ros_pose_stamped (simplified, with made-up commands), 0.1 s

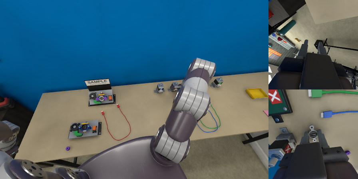R 347 -535 14, 0 0 -100, -98 18 0, 33. L 308 511 150, -7 61 -79, -75 -55 -37, 37. Base. Camera 11 -28 772, 57 -22 -79, -37 -93 0
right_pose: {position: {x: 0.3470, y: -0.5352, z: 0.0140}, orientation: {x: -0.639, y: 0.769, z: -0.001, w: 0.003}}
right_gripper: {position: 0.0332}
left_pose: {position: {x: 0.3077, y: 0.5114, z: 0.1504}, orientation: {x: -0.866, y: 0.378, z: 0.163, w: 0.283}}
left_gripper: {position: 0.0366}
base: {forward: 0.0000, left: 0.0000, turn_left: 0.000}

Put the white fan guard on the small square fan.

right_pose: {position: {x: 0.3471, y: -0.5354, z: 0.0142}, orientation: {x: -0.639, y: 0.769, z: 0.000, w: 0.002}}
right_gripper: {position: 0.0002}
left_pose: {position: {x: 0.3077, y: 0.5114, z: 0.1505}, orientation: {x: -0.866, y: 0.378, z: 0.163, w: 0.283}}
